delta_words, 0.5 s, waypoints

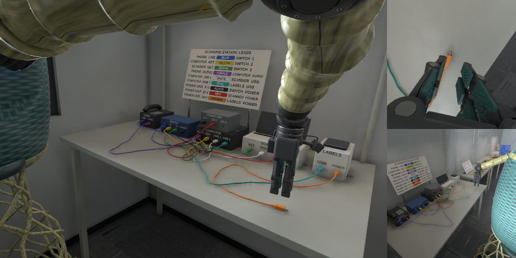R 257 327 617, 1 100 1, -48 1 -88, 30. Base. Camera 1188, 1 27 96, 100 -4 0

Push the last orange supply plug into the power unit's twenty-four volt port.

R left 10 down 49 away 17 cw 3 open 1 B500500500
